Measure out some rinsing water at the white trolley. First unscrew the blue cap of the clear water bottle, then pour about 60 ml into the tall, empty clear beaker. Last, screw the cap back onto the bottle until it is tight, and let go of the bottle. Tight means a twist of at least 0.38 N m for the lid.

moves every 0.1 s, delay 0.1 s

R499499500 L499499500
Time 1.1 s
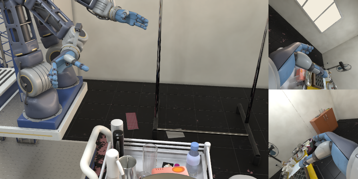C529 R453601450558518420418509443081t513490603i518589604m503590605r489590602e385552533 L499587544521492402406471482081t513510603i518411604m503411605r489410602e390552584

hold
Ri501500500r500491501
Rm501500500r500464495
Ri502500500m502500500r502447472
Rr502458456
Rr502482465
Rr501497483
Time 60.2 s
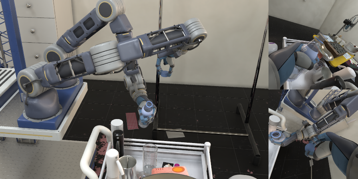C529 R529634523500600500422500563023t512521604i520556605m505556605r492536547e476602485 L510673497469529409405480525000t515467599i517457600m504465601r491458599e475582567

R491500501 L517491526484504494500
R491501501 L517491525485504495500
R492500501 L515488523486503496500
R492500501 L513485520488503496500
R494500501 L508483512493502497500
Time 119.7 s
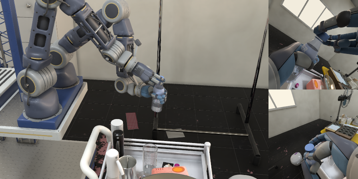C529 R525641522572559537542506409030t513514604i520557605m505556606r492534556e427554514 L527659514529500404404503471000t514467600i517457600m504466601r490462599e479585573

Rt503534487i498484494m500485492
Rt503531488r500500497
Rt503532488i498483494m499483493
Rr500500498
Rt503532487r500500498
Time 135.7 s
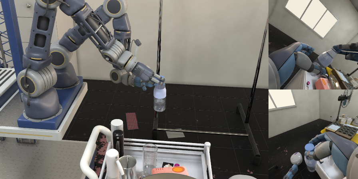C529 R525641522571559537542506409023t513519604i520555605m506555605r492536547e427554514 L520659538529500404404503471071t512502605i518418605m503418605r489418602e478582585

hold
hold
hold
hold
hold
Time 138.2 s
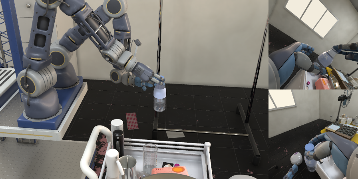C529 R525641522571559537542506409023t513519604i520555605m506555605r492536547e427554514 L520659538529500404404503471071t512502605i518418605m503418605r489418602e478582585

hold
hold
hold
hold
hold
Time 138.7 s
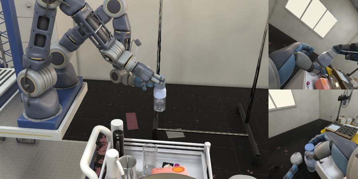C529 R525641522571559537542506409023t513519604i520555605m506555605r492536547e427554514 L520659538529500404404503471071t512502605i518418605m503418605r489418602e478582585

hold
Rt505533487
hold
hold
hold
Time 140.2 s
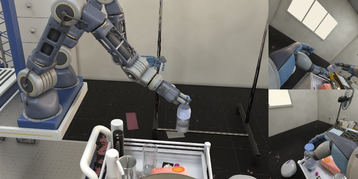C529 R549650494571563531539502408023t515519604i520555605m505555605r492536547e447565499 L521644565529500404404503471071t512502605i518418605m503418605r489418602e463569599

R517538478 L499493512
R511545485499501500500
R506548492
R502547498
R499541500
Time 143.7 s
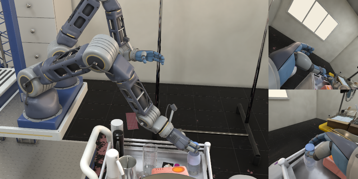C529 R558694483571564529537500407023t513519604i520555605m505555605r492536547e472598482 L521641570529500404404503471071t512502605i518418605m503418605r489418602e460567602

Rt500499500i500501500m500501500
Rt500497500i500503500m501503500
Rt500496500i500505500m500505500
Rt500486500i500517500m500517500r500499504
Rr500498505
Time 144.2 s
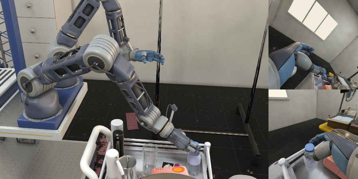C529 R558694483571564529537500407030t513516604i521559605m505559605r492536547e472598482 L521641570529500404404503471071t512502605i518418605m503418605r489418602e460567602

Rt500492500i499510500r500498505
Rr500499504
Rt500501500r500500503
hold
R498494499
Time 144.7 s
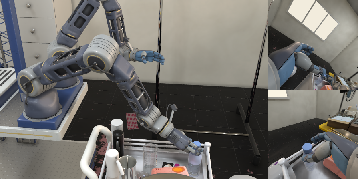C529 R558694483571564529537500407057t513504604i520573605m505574605r492533554e472598482 L521641570529500404404503471071t512502605i518418605m503418605r489418602e460567602

R496487499r500500501
R493477498
R491468497
R487458495
R483453495
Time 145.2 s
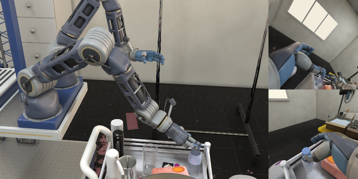C529 R556686482571564529537500407056t513505604i520573605m505574605r492534556e467590483 L521641570529500404404503471071t512502605i518418605m503418605r489418602e460567602

R481451495
R480451495
R479451494
R479453494
R482461495
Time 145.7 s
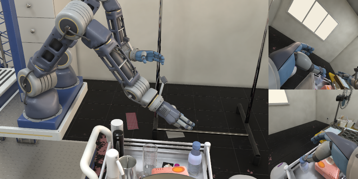C529 R546660479571564528537500407056t513505604i520573605m505574605r492534556e449570489 L521641570529500404404503471071t512502605i518418605m503418605r489418602e460567602

R486470497
R493483499
hold
hold
hold
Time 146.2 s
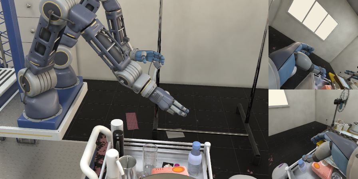C529 R540647477571564529537500407056t513505604i520573605m505574605r492534556e438562495 L521641570529500404404503471071t512502605i518418605m503418605r489418602e460567602

hold
hold
hold
hold
R499499500
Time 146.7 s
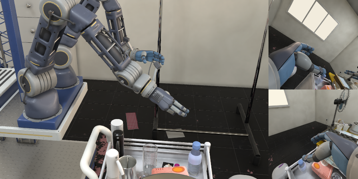C529 R540647477571564529537500407056t513505604i520573605m505574605r492534556e438562495 L521641570529500404404503471071t512502605i518418605m503418605r489418602e460567602

hold
hold
hold
hold
hold
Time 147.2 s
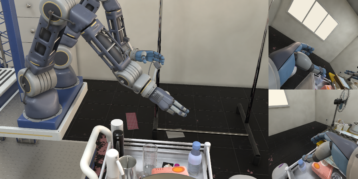C529 R540647477571564529537500407056t513505604i520573605m505574605r492534556e438562495 L521641570529500404404503471071t512502605i518418605m503418605r489418602e460567602

hold
hold
hold
hold
hold
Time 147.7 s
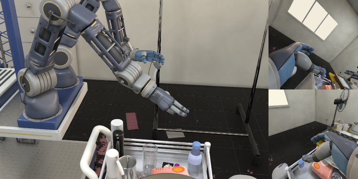C529 R540647477571564529537500407056t513505604i520573605m505574605r492534556e438562495 L521641570529500404404503471071t512502605i518418605m503418605r489418602e460567602

hold
hold
hold
hold
hold
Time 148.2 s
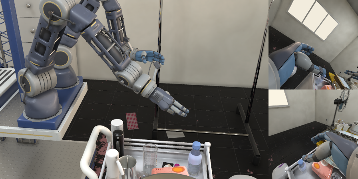C529 R540647477571564529537500407056t513505604i520573605m505574605r492534556e438562495 L521641570529500404404503471071t512502605i518418605m503418605r489418602e460567602

hold
hold
hold
hold
hold
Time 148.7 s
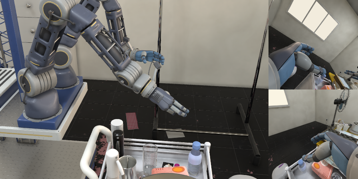C529 R540647477571564529537500407056t513505604i520573605m505574605r492534556e438562495 L521641570529500404404503471071t512502605i518418605m503418605r489418602e460567602

hold
hold
hold
hold
hold
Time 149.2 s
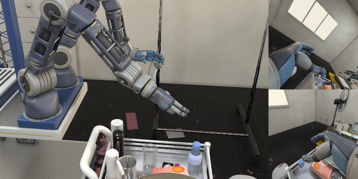C529 R540647477571564529537500407056t513505604i520573605m505574605r492534556e438562495 L521641570529500404404503471071t512502605i518418605m503418605r489418602e460567602

done
